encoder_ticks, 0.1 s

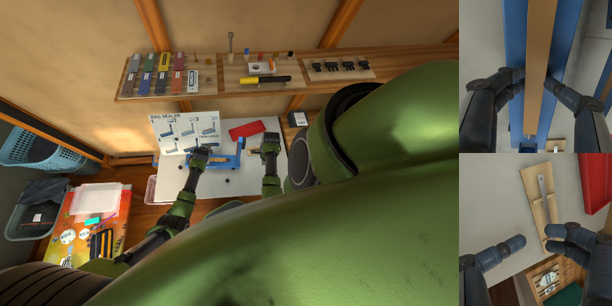R joints 33 -16 105 -3 -105 -3, 336 -393 112, 35 -24 -91, 80 -43 42, 22, tips 0 -20 130, 12 19 131, -12 19 130. L joints -38 7 74 -9 -42 -166, 473 -72 77, 0 0 -100, 88 -48 0, 19, tips 0 18 144, 12 -19 146, -12 -18 146. Torso joints 815. Base. Head -27 66. Camera 86 -29 997, 36 -19 -91, -46 -89 0
2420,1870,3245,2014,857,2011,22,0,-20,130,12,19,131,-12,19,130,1615,2132,2889,1943,1571,159,19,0,18,144,12,-19,146,-12,-18,146,815,0,0,2048,1737,2799

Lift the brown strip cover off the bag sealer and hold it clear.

2421,1870,3245,2014,857,2011,22,0,-20,130,12,19,131,-12,19,131,1615,2132,2892,1944,1569,159,5,0,-11,129,12,6,135,-12,7,135,815,0,0,2048,1737,2799
